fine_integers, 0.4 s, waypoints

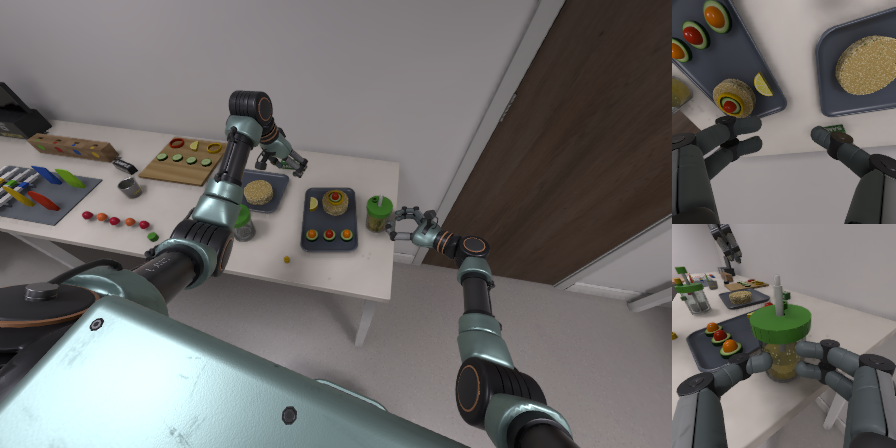R 632 33 75, 39 89 -24, 92 -40 0, 22, tips 0 -20 129, 12 19 130, -12 19 130. L 639 362 160, 29 -11 -95, 16 98 -6, 49, tips 0 37 136, 12 -30 131, -12 -29 131. Base. Head 20 53. Camera 125 27 684, 56 21 -80, 34 -94 0
63181,3269,7466,-17178,-11233,-13413,2181,0,-1979,12905,1152,1917,13022,-1151,1906,13019,63911,36161,16049,2187,28296,-1267,4899,0,3666,13571,1152,-2954,13070,-1151,-2932,13077,0,0,0,3496,9232

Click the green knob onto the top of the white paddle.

63176,3284,7487,-17171,-11225,-13421,2149,0,-1958,12899,1151,1929,13014,-1151,1918,13011,59419,46842,13158,-463,28362,-1787,4361,0,3328,13201,1151,-2778,13037,-1152,-2748,13043,-3,15,-3,3508,9231
